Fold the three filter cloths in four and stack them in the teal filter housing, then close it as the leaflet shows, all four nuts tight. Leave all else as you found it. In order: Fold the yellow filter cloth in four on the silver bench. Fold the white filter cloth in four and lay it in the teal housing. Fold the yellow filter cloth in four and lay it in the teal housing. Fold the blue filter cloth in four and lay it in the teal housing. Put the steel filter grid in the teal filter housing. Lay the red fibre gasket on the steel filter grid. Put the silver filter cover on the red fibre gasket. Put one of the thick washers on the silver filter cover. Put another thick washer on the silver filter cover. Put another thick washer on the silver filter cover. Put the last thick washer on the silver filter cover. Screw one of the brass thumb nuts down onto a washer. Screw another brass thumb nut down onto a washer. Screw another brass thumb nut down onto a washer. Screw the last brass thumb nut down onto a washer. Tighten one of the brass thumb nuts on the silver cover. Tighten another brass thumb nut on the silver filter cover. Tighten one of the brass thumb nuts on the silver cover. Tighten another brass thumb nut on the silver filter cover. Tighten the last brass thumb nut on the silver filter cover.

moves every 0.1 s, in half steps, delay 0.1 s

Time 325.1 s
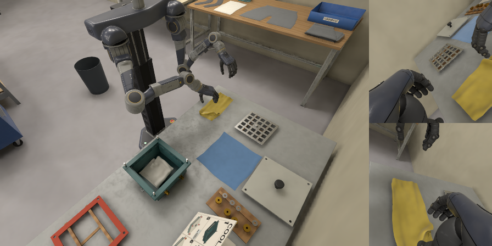C550 R528705467508600501598492518054t515512625i521581625m504581626r487582621l472584609e434653415 L561690510511598484445520581055t515488624i521419626m504419626r487418622l472415609e490701551

R531504515498464504500 L519470513
R531508515498464506500 L519470513504498502500
R531508517498464506500 L519474513504496502500
R531510517498466504500 L519476513
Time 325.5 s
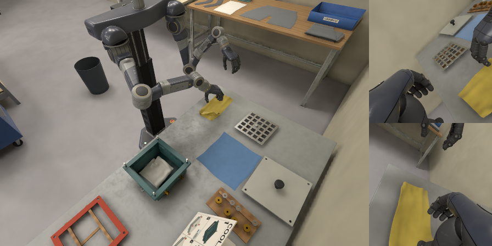C550 R535707470503600501590497544054t515512625i521581625m504581626r487582621l472584609e443648417 L565684513510599487443516580055t515488624i521419626m504419626r487418622l472415609e501698546

R527514517498468502500 L516478511502498502500
R523518517498470502500 L512484512
R521520515498474502500e535510529 L508490510
R516536511500480500500e529518529 L506496508502500500500
